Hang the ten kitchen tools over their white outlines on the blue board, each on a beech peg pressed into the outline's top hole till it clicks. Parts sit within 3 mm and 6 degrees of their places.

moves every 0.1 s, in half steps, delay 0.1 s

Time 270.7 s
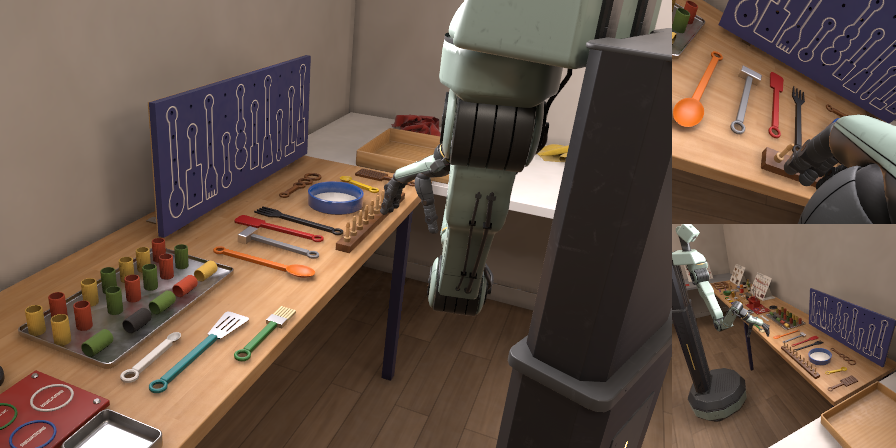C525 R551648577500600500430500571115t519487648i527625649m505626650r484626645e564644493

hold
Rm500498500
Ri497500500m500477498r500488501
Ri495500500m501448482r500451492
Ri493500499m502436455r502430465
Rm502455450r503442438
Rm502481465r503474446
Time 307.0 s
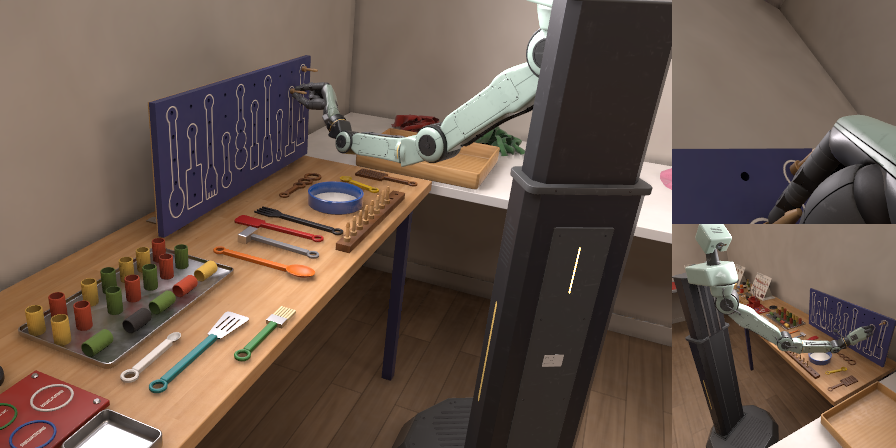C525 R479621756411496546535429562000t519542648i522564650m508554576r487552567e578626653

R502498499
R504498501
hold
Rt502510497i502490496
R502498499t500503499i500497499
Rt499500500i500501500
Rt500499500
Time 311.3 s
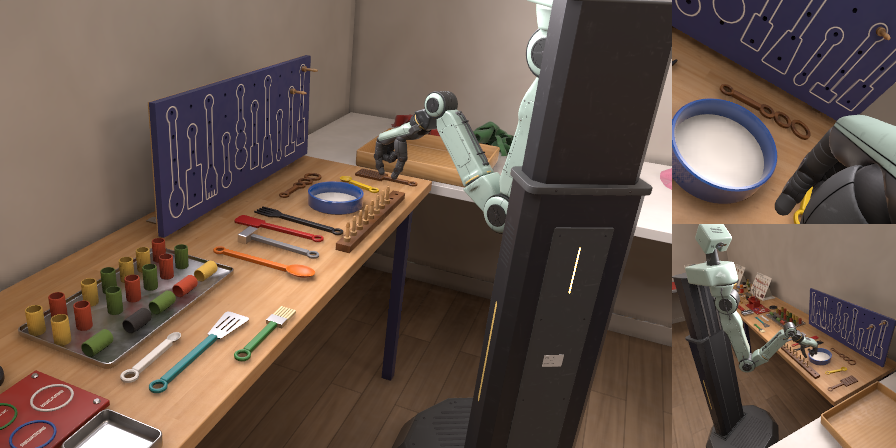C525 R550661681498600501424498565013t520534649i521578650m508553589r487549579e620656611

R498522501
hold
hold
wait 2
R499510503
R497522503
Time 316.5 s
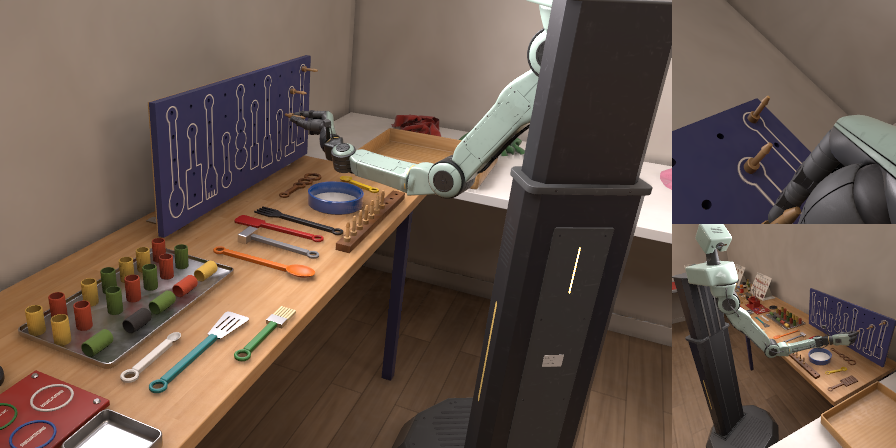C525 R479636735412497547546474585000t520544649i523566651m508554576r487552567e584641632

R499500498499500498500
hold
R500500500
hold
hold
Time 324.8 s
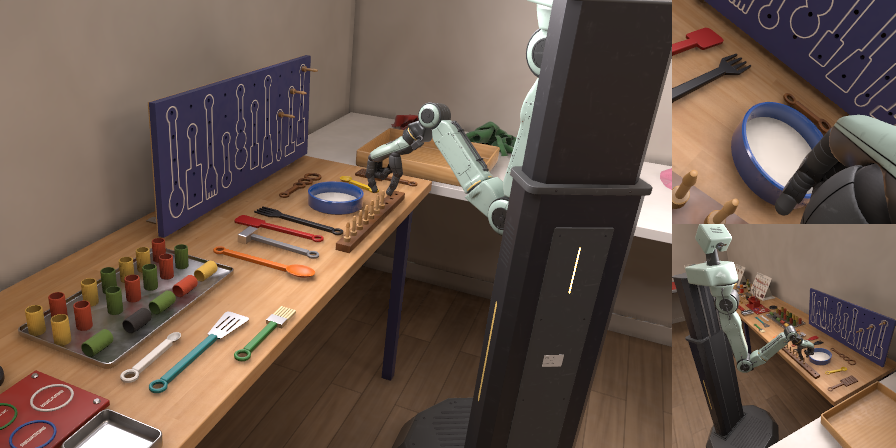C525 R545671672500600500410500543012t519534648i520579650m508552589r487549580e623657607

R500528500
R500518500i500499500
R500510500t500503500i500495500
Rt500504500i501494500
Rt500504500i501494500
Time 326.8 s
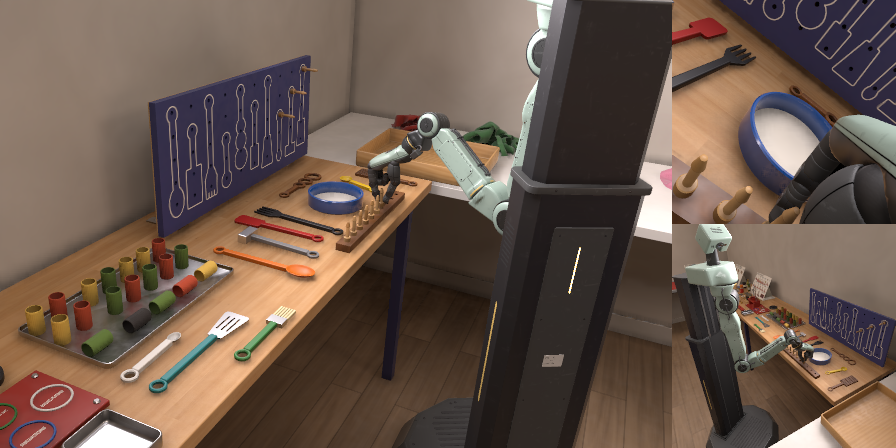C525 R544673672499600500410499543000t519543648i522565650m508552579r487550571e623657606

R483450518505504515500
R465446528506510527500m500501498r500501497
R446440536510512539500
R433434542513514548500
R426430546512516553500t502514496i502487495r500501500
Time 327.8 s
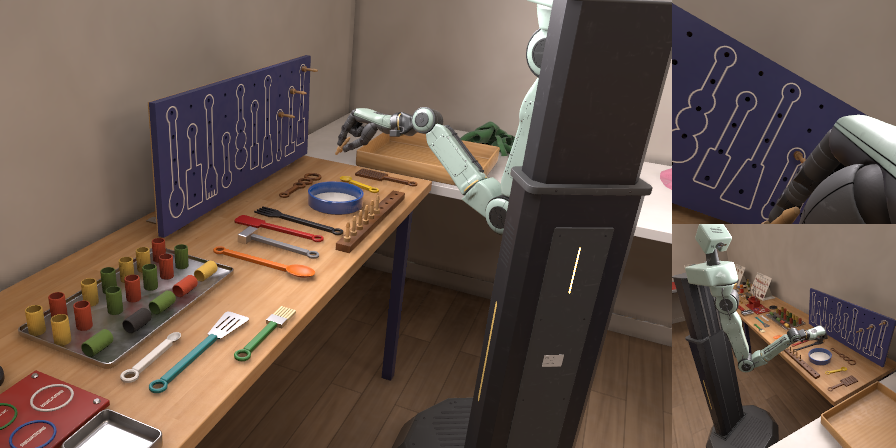C525 R512638693435572523446435553000t519543648i522565650m508554576r487552568e618656611

R431440540510514553500
R430442539510514551500
R430442539509512550500
R433446540509510550500
R434446537511510547500
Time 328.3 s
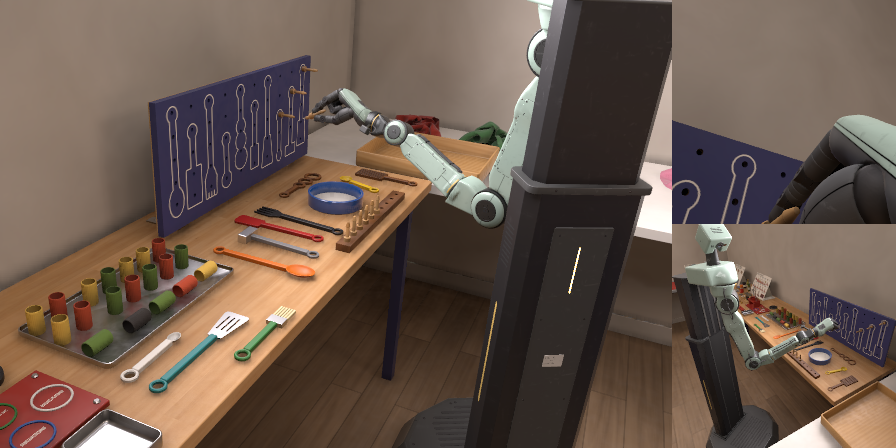C525 R492620705413533536489414550000t519543648i522565650m508554576r487552568e607653619

R434450537509510543500
R435456535508508539500
R442468529506508532500
R453480523505506522500
R464490518502504512500
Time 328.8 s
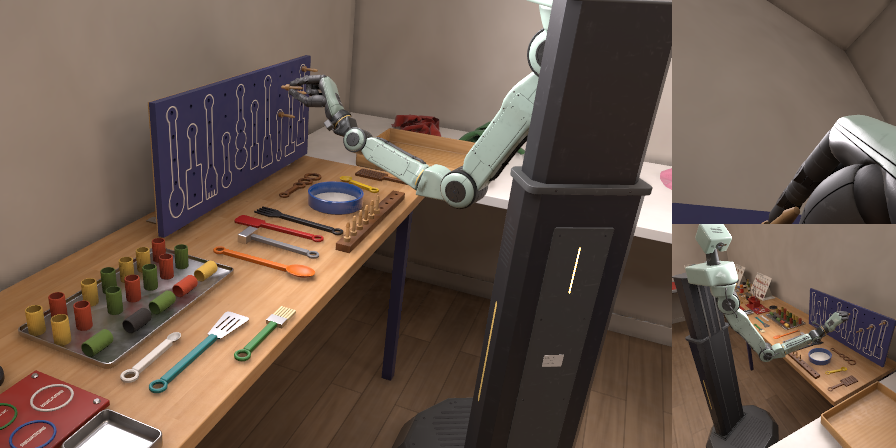C525 R475607715411498545524413543000t519543648i522565650m508554576r487552568e588644630

R473496513
R483500507
hold
R500500500
hold
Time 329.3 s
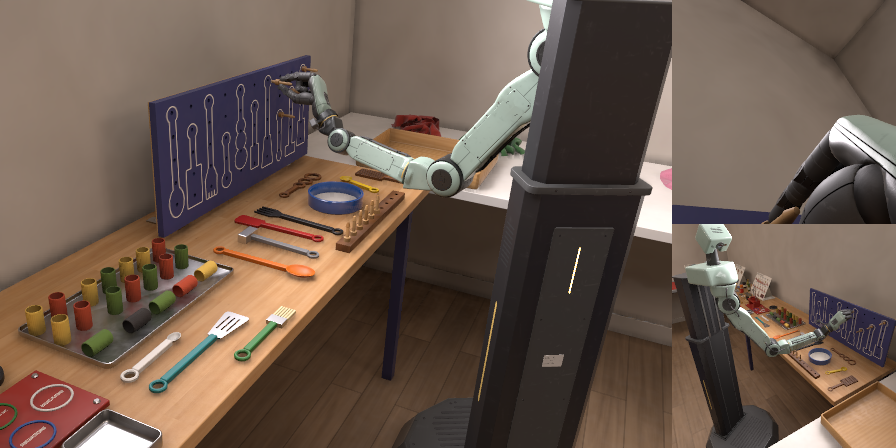C525 R470606717411495546527414543000t519543648i522565650m508554576r487552568e584641632

hold
R494500502t503513496
R487502504
R487502504
R491500505
R494496506
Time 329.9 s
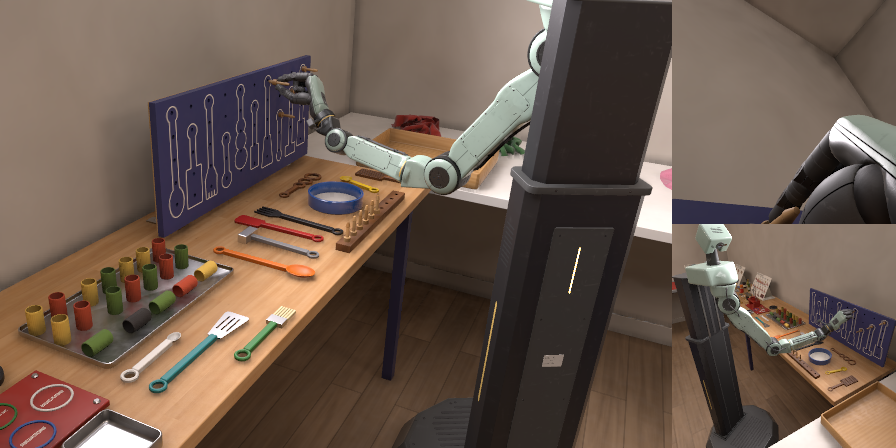C525 R467606718411495546527414543000t520543648i522565650m508554576r487552568e582640633

R496496508
R495498506
R493500504
R490500503
R492500502
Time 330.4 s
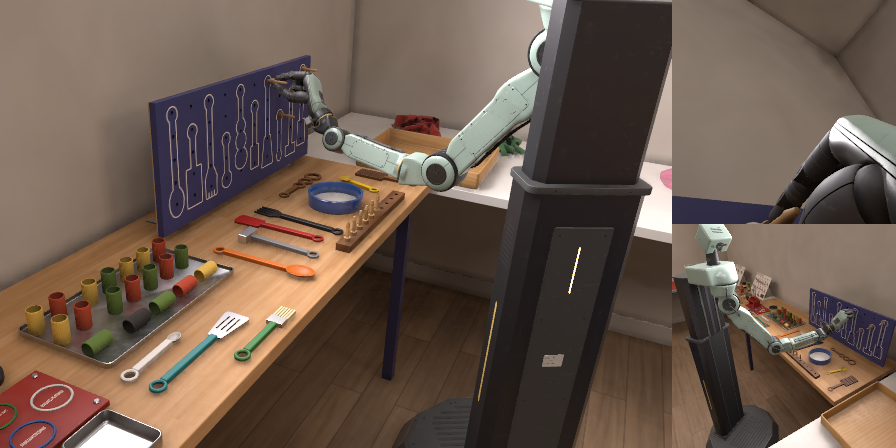C525 R466606720411495546527414543000t520543648i522565650m508554576r487552568e580638635

R494500502
hold
hold
R491500505
R483500507
R476500510
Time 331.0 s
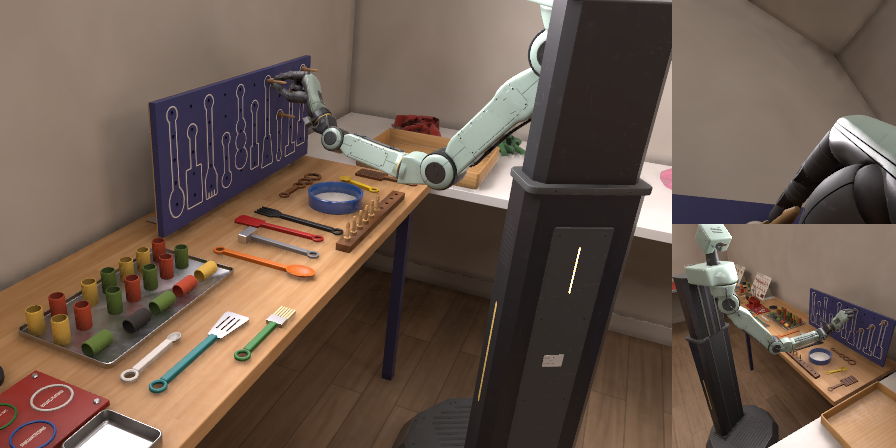C525 R465606720411495546527414543000t520543648i522565650m508554576r487552568e578637636

R474500512
R473500513
R476500510t502513496i502487495
hold
R480502508
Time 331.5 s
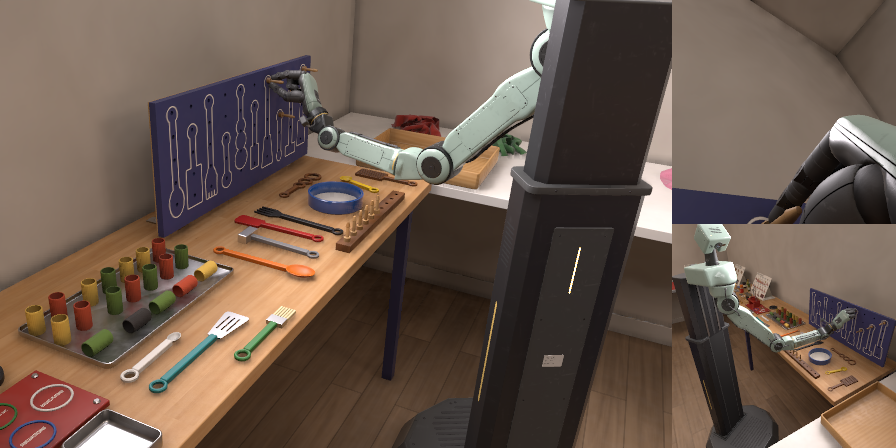C525 R463605721411495546527414543000t519543648i522564650m508554576r487552568e576635637

R487502504
R496500501
R500500500
R501500497
R501500497
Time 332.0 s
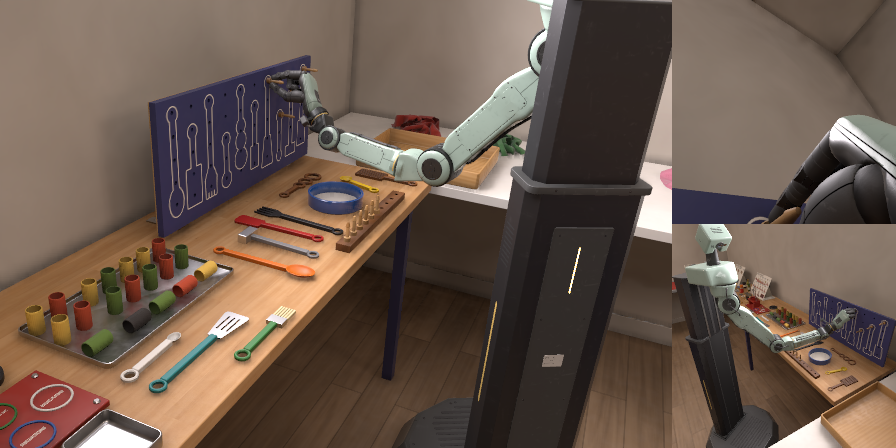C525 R463606721411495546527414543000t519543648i522564650m508554576r487552568e577636636

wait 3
Rt502510497i502490496
Rt501503499i501497499
Rt500499500i500501500
hold
Rt500499500
Rt500499500i500501500
Rt500497500i499503500
Rt501493500i499509499m500500502r500499503
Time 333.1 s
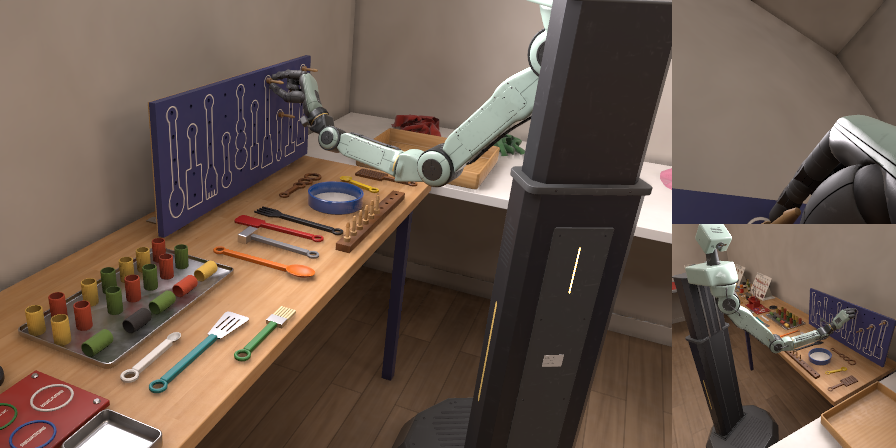C525 R463606721411495546527414543002t518540648i522567650m508554576r487552568e577636636

Rt501492500i498512499m500497505r500499506
Rt501495500i499509500m500499508r500499506
Rt500499501m500500505r500499506
Rm500500503r500498505
R502500499t500501500m500500503r500498505
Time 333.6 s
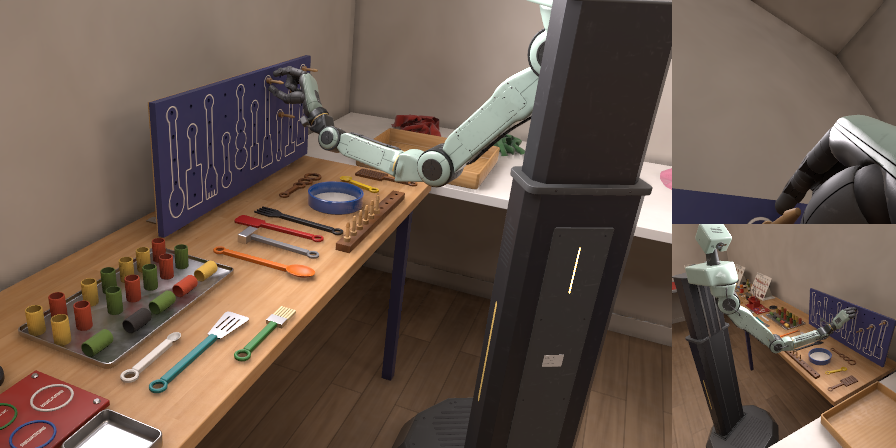C525 R463606721411495546527414543013t519533649i521579650m508552584r487549577e577636636

R511500495
R524500490m500500503
R543500482m500500503
R555500474
R561506468500496492500m500501502
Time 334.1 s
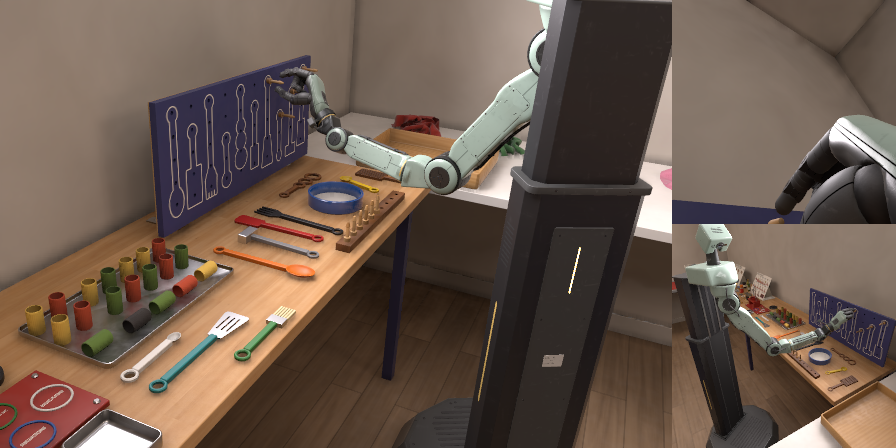C525 R471606717411495546527414543012t519534649i521579650m508552588r487548580e585642631

R562512464498494482500
R561524462495492472500
R560534458494490466500
R560540456492490461500
R559542454493488458500
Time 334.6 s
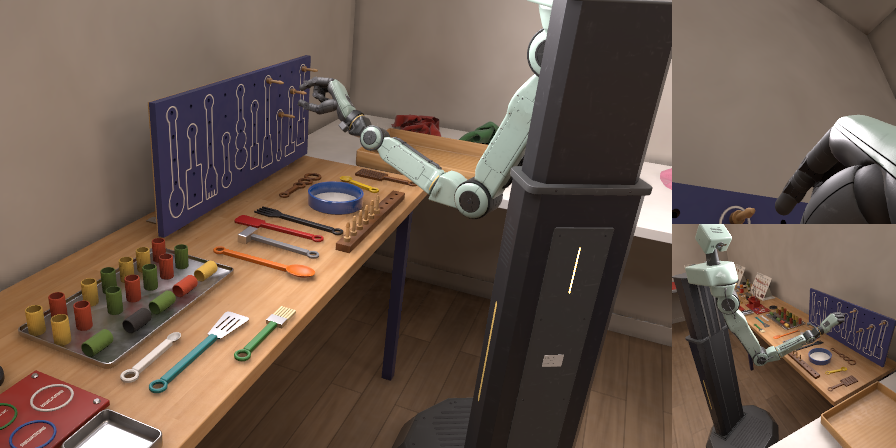C525 R488615706411523538498413549013t519534649i521578650m508552589r487548580e605653620

R557542449493488456500
R557544447492488454500
R557546449491488452500
R559548448491486452500
R559548448493486452500
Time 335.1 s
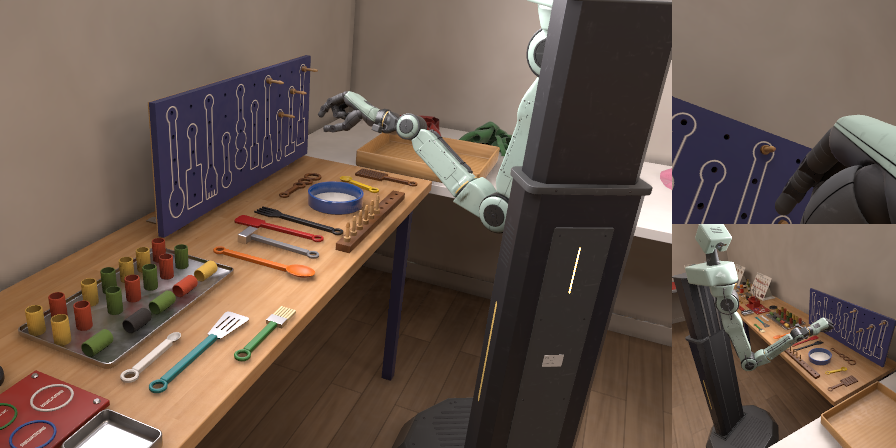C525 R505629691426562526457426553013t519534649i521578650m508553589r487548580e618656610

R561550447493486450500
R563552447490486449500
R563552447490486447500
R564554444490486447500
R564556444487486445500
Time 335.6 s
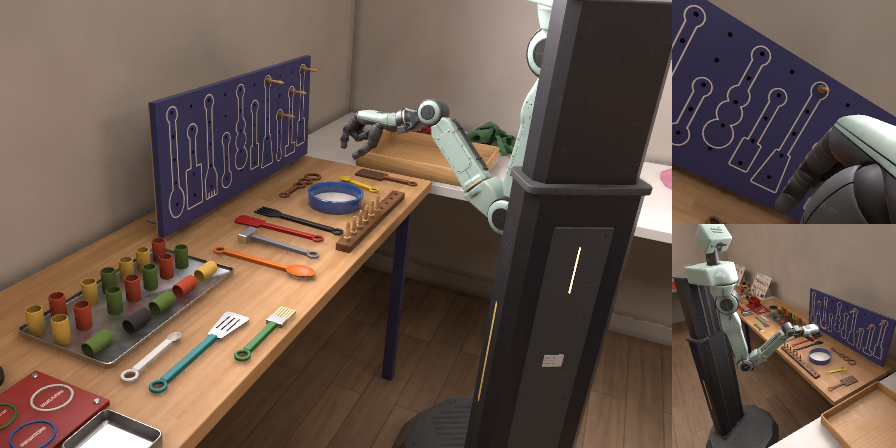C525 R524645675460591512423459550013t519534649i521578650m508553589r487548580e621657608

R565558446487486445500
R557558453489486451500
R542556462489488459500
R526548477493492471500
R510540491495496485500
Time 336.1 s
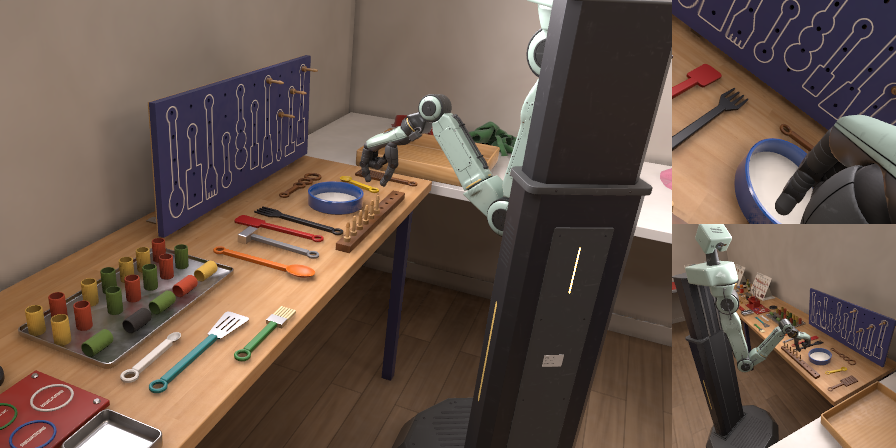C525 R540660663497600501410497543013t519534649i521578650m508553589r487548580e621657607

R499528498
R498510501499500498500
R498502501
hold
hold
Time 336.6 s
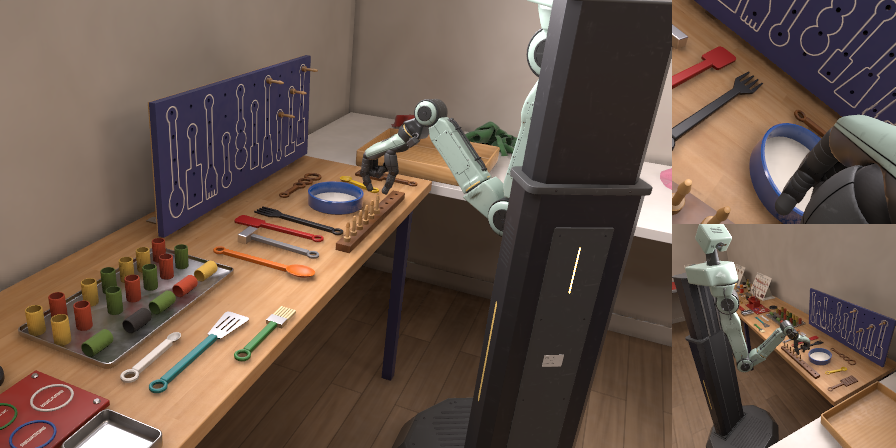C525 R540664662500600500410500543013t519534649i521578650m508553589r487548580e621657607

R501510502
R501520502
R500532500
R500538500
R500540500
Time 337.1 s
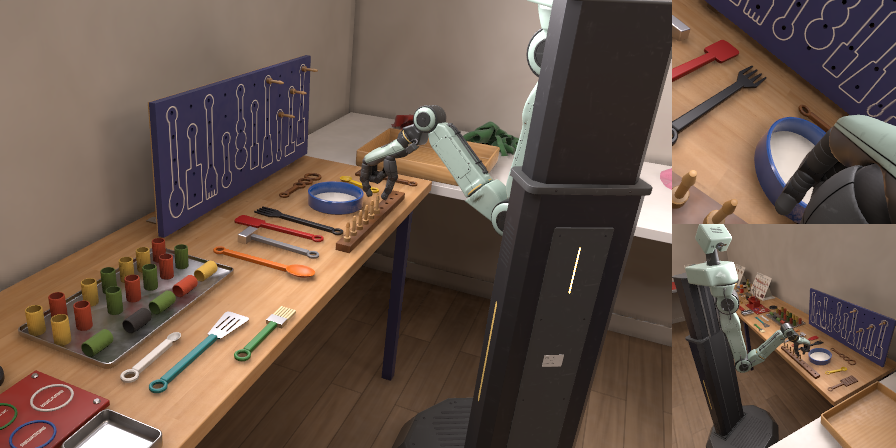C525 R540670663500600500410500543013t519534649i521578650m508553589r487548580e624657604

R500534500
R500524500
R500514500t500501500i500499500
Rt500505500i500496500
hold
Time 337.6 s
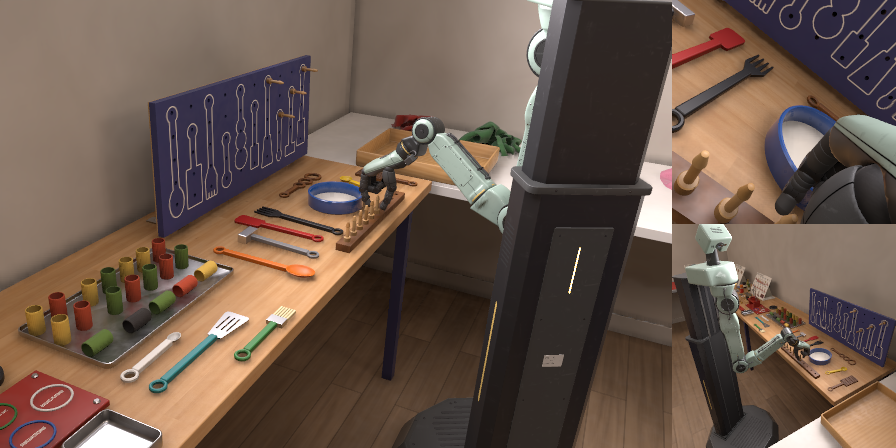C525 R540676663500600500410500543011t519535649i521577650m508553589r487548580e626657602

Rt500504500i500496500
Rt500504500i500496500
Rt500504500i500496500
Rt500504500i500495500
Rt500504500i500495500
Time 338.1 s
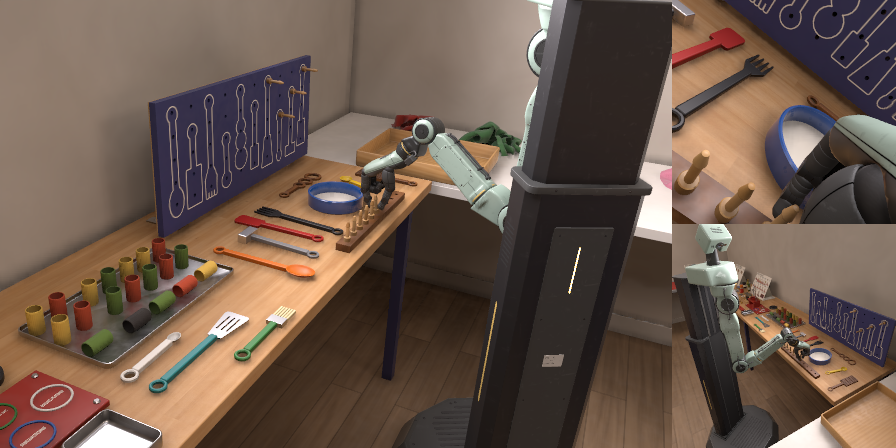C525 R540676663500600500410500543001t519542649i521571650m508553589r487548580e626657602

Rt500502500i501495500
Rt500499500i501495500
Rt500503499i500497499
Rt501509498i501494498m500500498r500500498
Rt502514496i502491496m500500496r500500496
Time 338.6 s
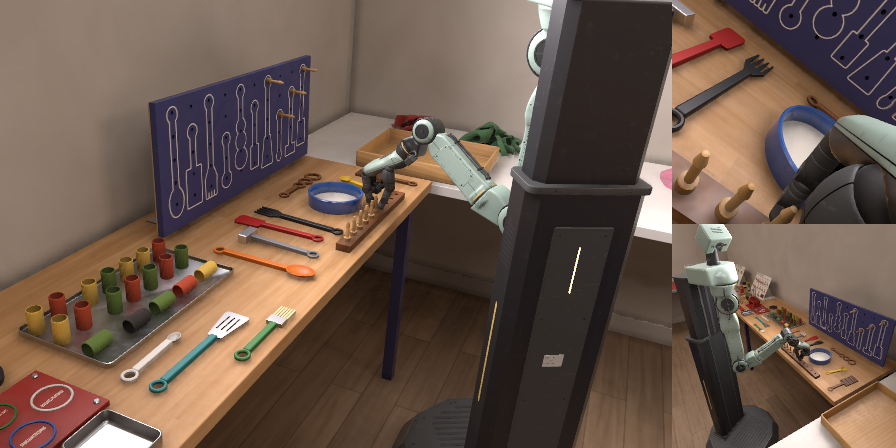C525 R540676663500600500410500543000t519543649i522566650m508553589r487548579e626657602

Rt502514496i502489496
Rt502514496i502488496m500500496r500500496
Ri502487496m500500496r500500497
R500498500i502487495m500500496r500500497
R500486500m500500496r500501497
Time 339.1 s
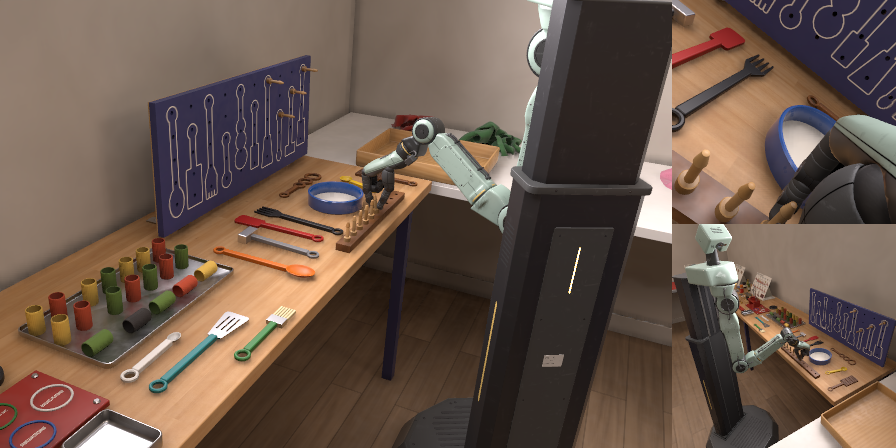C525 R540676663500600500410500543000t519545649i522566650m508553582r487548573e626657602

R500472500t502514495i502487495m500500496r500501497
R495460506502500506500r500501497
R489454512504502511500m500501497r500501497
R469450522506506525500
R449448531508508539500
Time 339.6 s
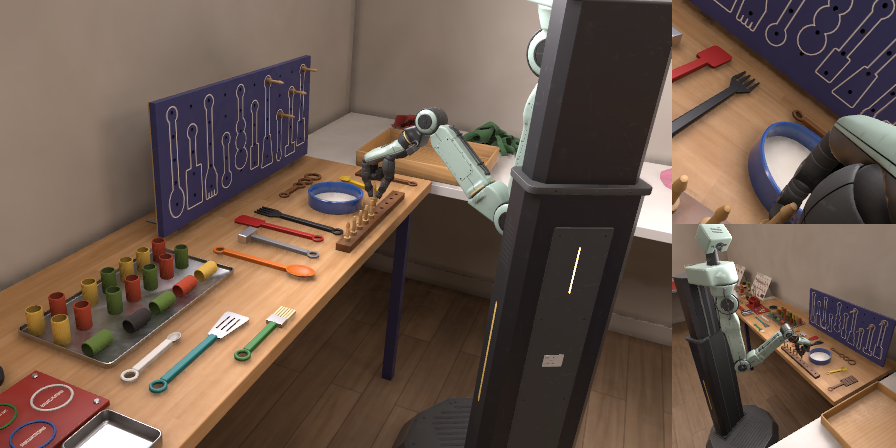C525 R536665666490599503411489545000t519545648i523566650m508554577r487550568e624657604

R434450535509508548500m500500499r500502499
R426450538509510554500
R424452538509512556500
R426456538509512554500
R427456535508510552500
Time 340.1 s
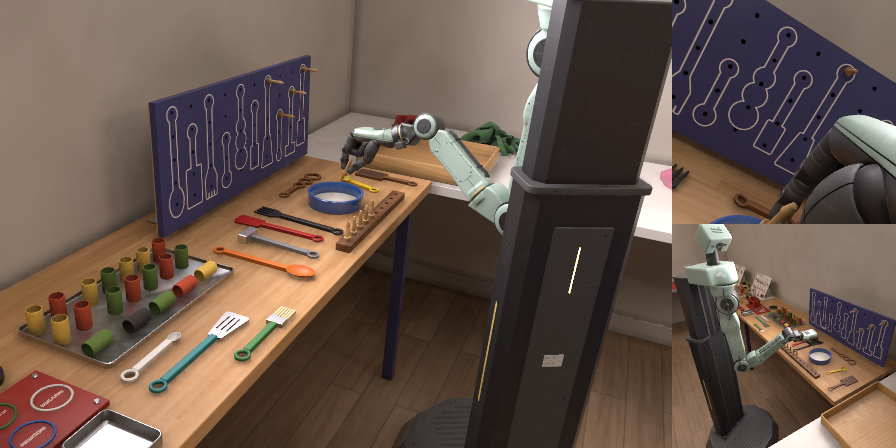C525 R515651676447584513430448549000t519545648i523566650m508554576r487552567e624657604

R429458533508510552500
R430460532507512550500
R432460530507514550500
R432458530509514548500
R431460528508512546500
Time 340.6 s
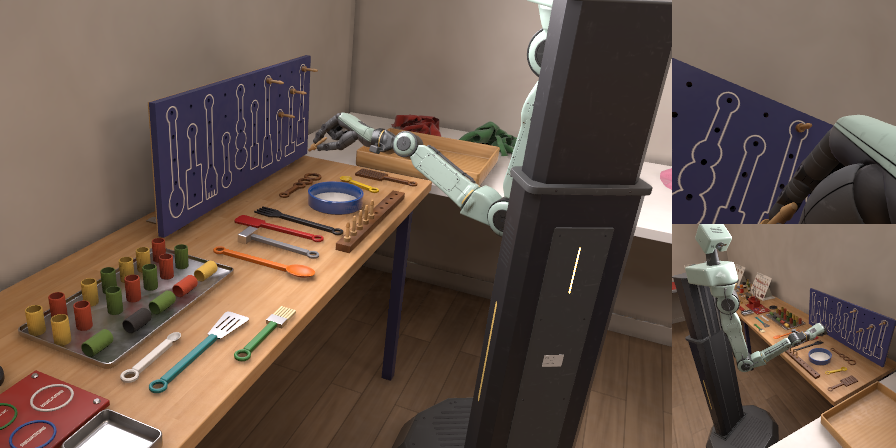C525 R495638686418551526466420550000t519545648i523566650m508554576r487552567e619656608

R431462528508512546500t503513495
R431464528506514544500
R432462525507514544500
R434464525507514542500
R436470524505512536500
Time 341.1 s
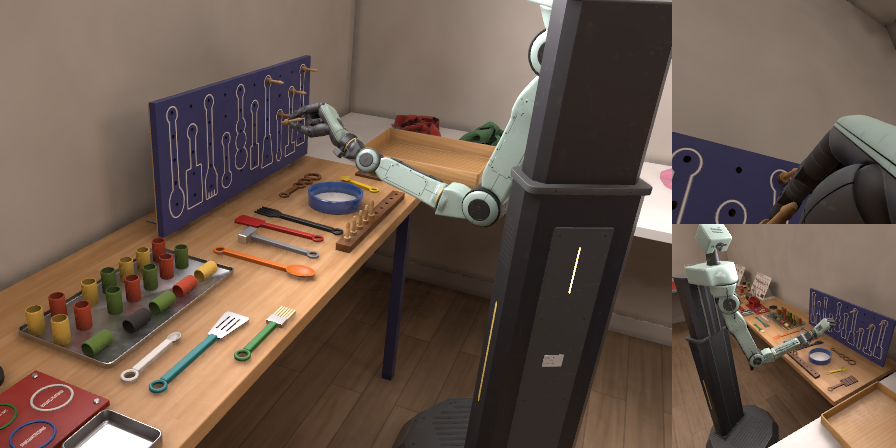C525 R476625694409513539507411546000t519545648i523566650m508554576r487552567e601652617

R440474523503512530500
R451484517503510522500
R463494516502506514500
R473498513
R478498511
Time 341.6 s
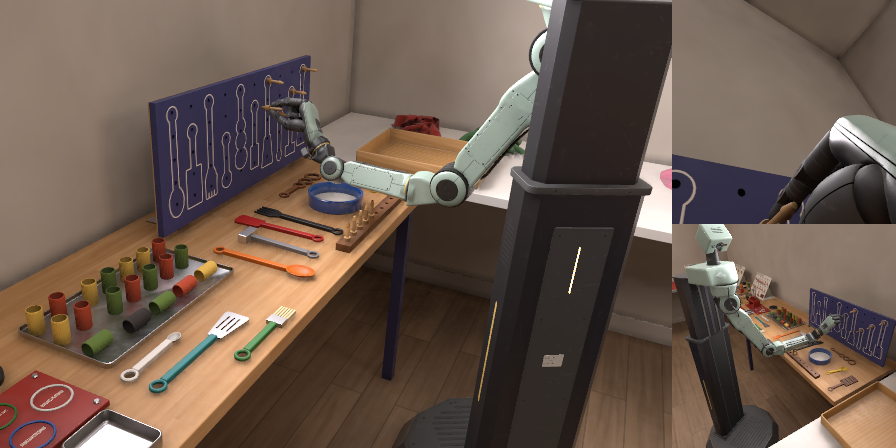C525 R463621700411494545527413542000t519545648i523566650m508554576r487552567e583643624

R489498505
Rt504514496
hold
hold
R493502504501500504500
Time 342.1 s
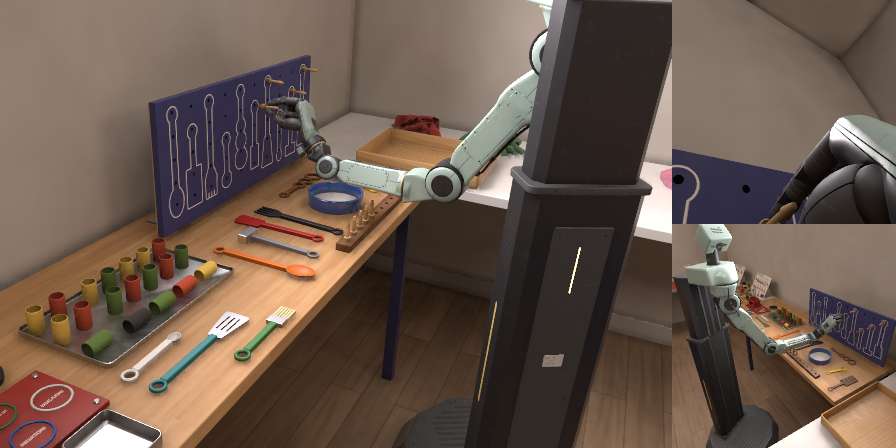C525 R462621700411495545526413542000t520545648i523566650m508554576r487552567e582642625

R487504506502498508500
R487502506
R492502507500498500500
R494498506
R495498506
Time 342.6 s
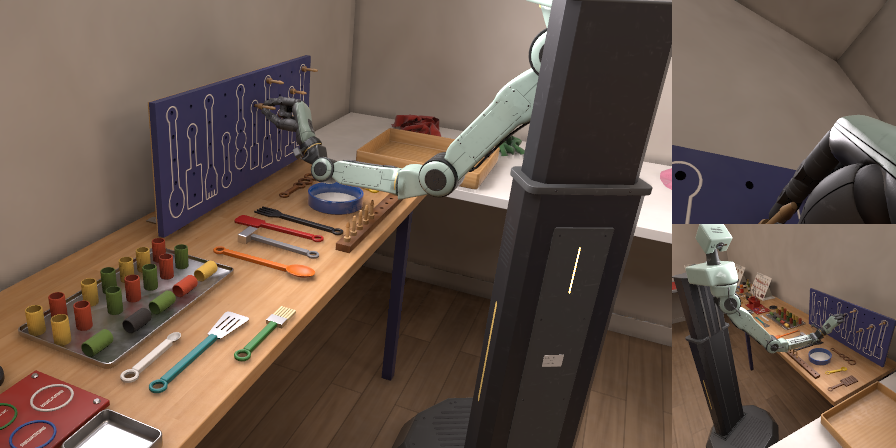C525 R459621702410491544529414542000t520545648i523566650m508554576r487552567e577639628

R495498506
R493498504
R493498504
R490498503t500511496
Ri501490496
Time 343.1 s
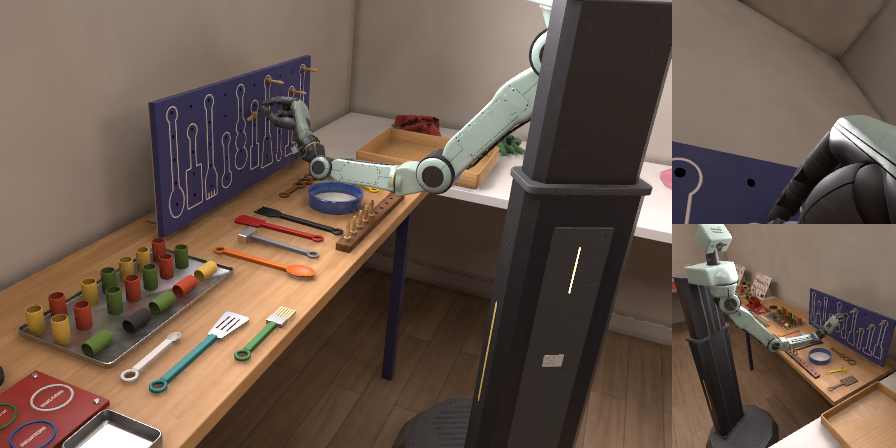C525 R457621703410492544528414542000t521549647i523563649m508554576r487552567e575637629

Rt498497501i499503501m499499514r500496512
Rt499500501i500500501
Rt499501501i500499501
Rt500503500
Rt500504499i500495499m500500499
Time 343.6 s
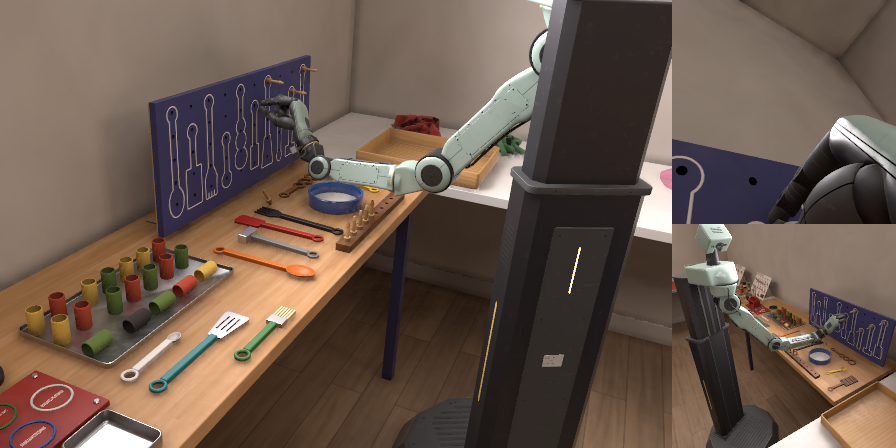C525 R457621703410492544528414542000t519548649i522564651m507553590r487548579e575637629

Rt501510496i502489496m501500496r500501497
R500500500t501504499i501495499r500500496
R498500501t500504499m500500496
R493500504m500500496r500500497
R491500505
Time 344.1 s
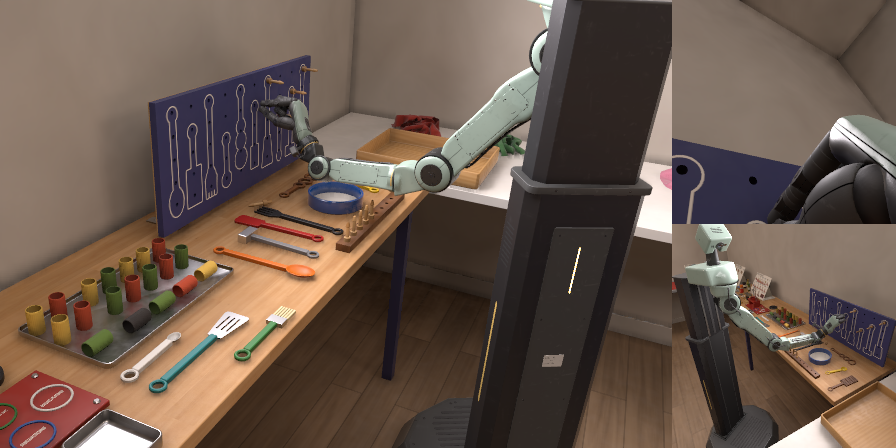C525 R456621703410492544528414542000t519547649i523562650m508553584r487548575e574636630

Ri500497499m500500499r500501499
R500500500t500504499i500498499m500500501
Rm500500502r500500501
Rt500504499i501500500m500500502r500500502
Rt500503499i500502501m500500503r500500503
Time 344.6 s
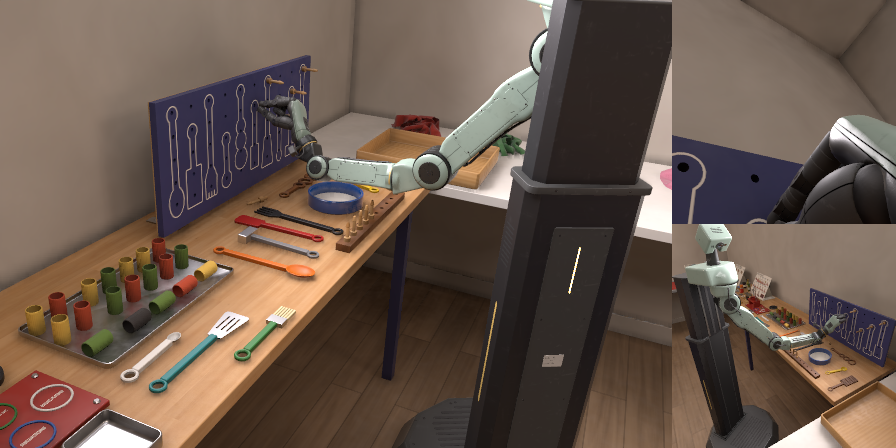C525 R456621704410492544528414542000t519546649i523561650m508553584r487549575e573636630

Rm500500503r500500503
Rt500505498i500499499
R500498500t501506498i501496498m500500499r500500499
Ri501496499m500500497r500500497
R502500499t500504499i500497499
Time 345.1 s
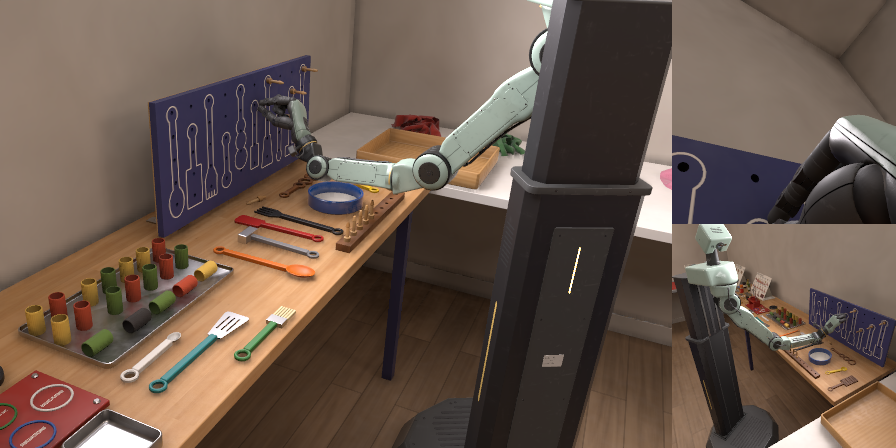C525 R456621704410492544528414542000t519549648i523564651m508553586r487549576e573636630

R511500495t500496500i499503500m500499500r500500501
R524500490t500486501i498514501m500500504r500500503
R537498484502498499500t500481500i497519501m500500505r500500504
R540504481500496492500i498515499
R533518484499490477500i499507499
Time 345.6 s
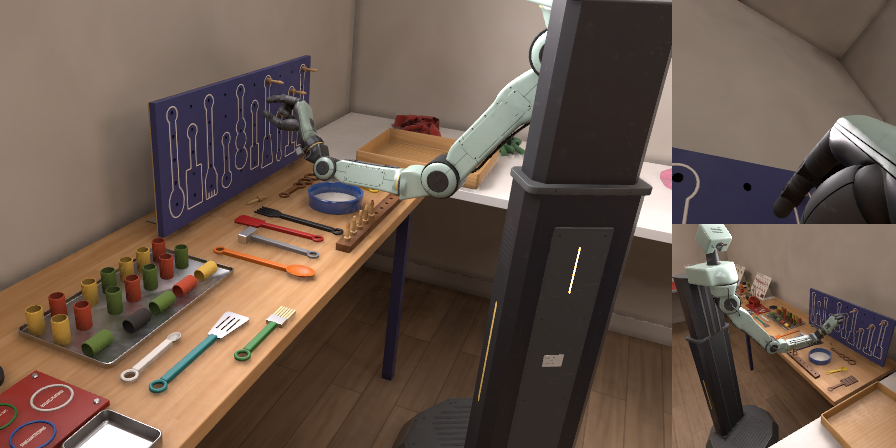C525 R462621701410495542525413543016t519532648i520581651m508552589r487549579e582643626

R521528487497486465500
R510536491494486460500t501500500
R500538492491488457500
R494538494490490455500
R492538494488490454500
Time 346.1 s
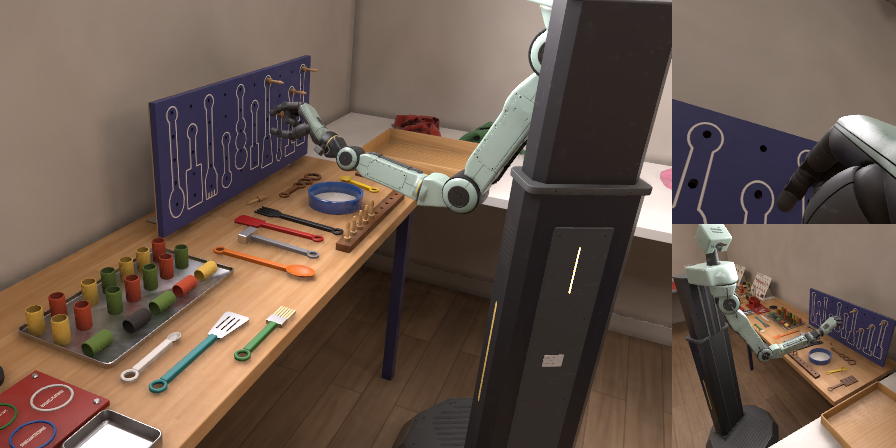C525 R464632697410532530486414549019t519530648i520583650m508552590r487549579e594648622

R493538492488490454500
R493538490487492452500
R490540488488494449500
R489540487490498447500
R491542484491502444500
